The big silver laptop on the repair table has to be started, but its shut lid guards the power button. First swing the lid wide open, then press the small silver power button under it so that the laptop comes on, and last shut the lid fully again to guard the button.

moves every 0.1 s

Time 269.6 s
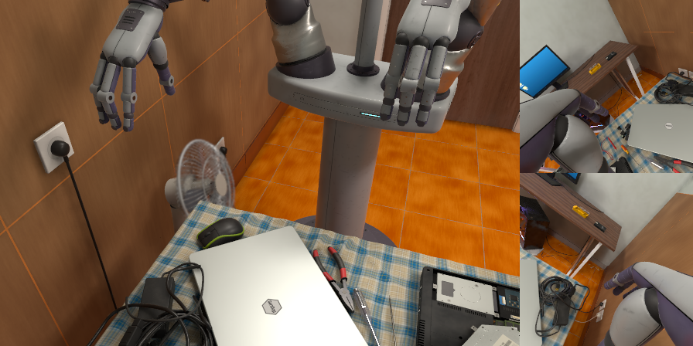C537 R450583406500600500455500410106t516488636i528615637m505616638r482616634 L548570385500600500545500589106t517512636i528385637m505384638r482384634

hold
Rt508504502i500504499m500501500
Rt541529501i502517492m500512499r500505499
Rt563562486i503527485m500527494r498516494
Rt555590463i504537472m500542482r497530486
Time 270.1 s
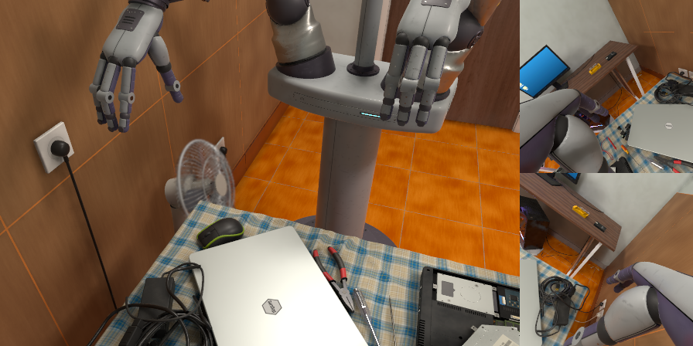C537 R450583406500600500455500410099t557514636i530631630m506628637r482622632 L548570385500600500545500589106t517512636i528385637m506384638r482384634

Rt511596448i503526478m500539477r497530483
Rt484567460m500523484r497527479
Rm500509491r499511490
Rt488510495i500501498m500501499r500504496
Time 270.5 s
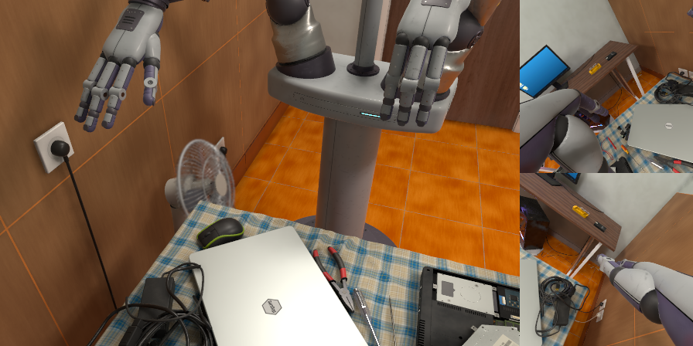C537 R450583406500600500455500410036t569609585i533656608m506666615r478656611 L548570385500600500545500589106t517512636i528385637m505384638r482384634

Rt496496507i499493508m500471520r501489510
Rt490488514i498484515m500410524r506441526
Rt481481517i497471522m500375484r510389501
Rt475483512m500396449r509389465
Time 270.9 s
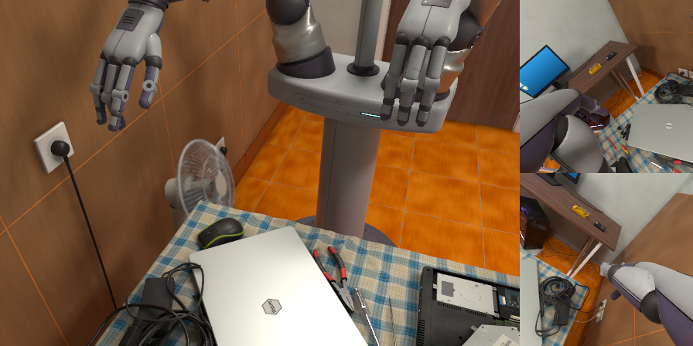C537 R450583406500600500455500410000t556599598i531641623m506579639r484596637 L548570385500600500545500589106t517512636i528385637m506384638r482384634

Rt480489506r505429443
Rt489497499i499493503r501476464
Rt497497500m500497490r500495487
Rt500496502i500498501r500498492
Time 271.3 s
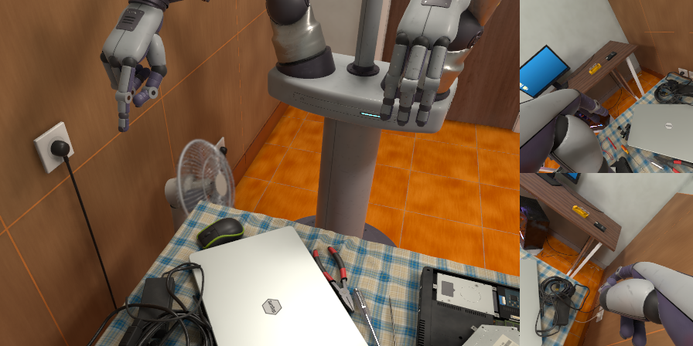C537 R450583406500600500455500410000t536590602i529625632m506528586r489526584 L548570385500600500545500589106t517512636i528385637m506384638r482384634

R507504503501499502500t500496502m500500497
R517509507503497504500
R528516511505495508500r500500498
R537522515506494511500
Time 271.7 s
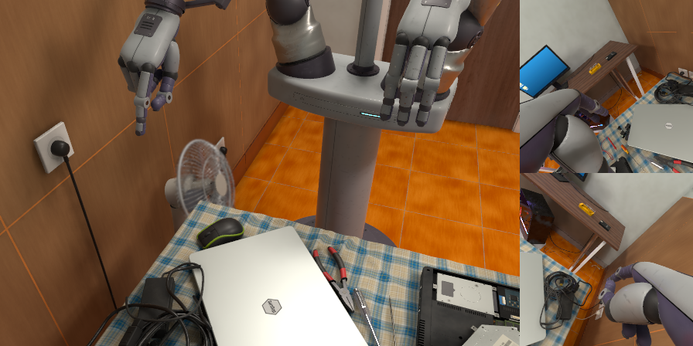C537 R457586409493600505459501409000t536586604i529624632m505528583r489524577 L547570385500600500545500589106t517512636i528385637m505384638r482384634

R543526517506493512500
R544528518506492512500
R542530518505492512500
R541530518504492512500
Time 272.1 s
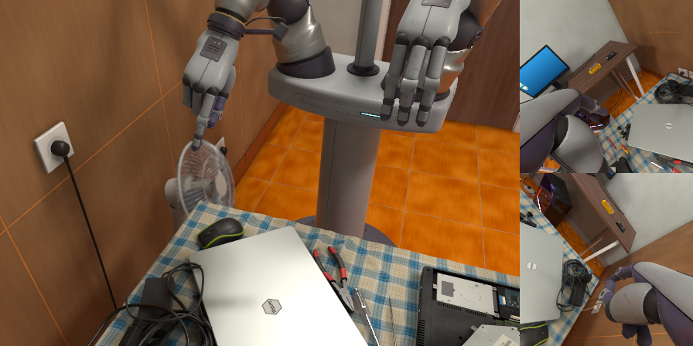C537 R474598417473596511469502405000t536586604i529624632m505528583r489524577 L548570385500600500545500589106t517512636i528385637m505384638r482384634

R541531517504492512500
R540532517504493513500
R539534516504493513500
R539535516505492513500
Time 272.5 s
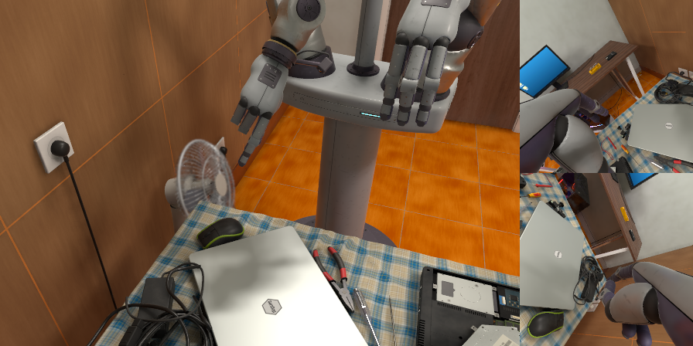C537 R491612424453588512479502402000t536586604i529624632m506528583r489524577 L548570385500600500545500589106t517512636i528385637m505384638r482384634

R538536516505492513500
R536537515505493512500
R534539514505492512500
R533541514505492513500
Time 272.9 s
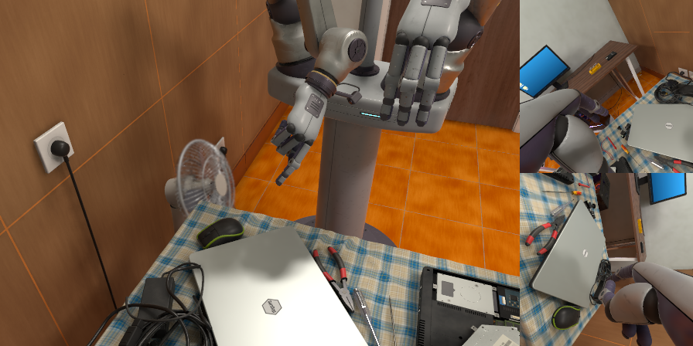C537 R507627430436576511491506401000t536586604i529624632m505528583r489524577 L548570385500600500545500589106t517512636i528385637m505384638r482384634

R529543512505492513500
R526547511505492513500
R520550509505492513500
R515551506505493512500
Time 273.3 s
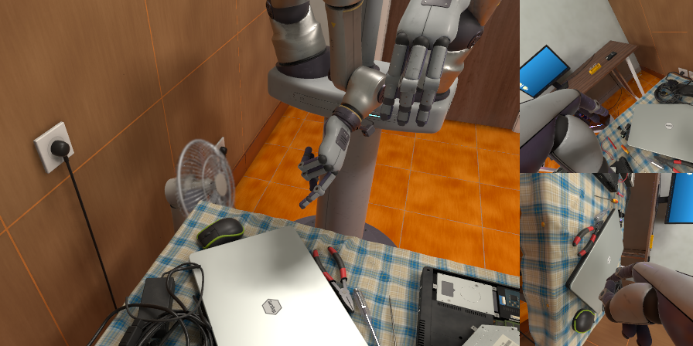C537 R517646434421561507500513401000t536586604i529624632m505528583r489524577 L548570385500600500545500589106t517512636i528385637m505384638r482384634

R508546503503495509500
R503536501502497506500
R500523500
R500510500500499501500
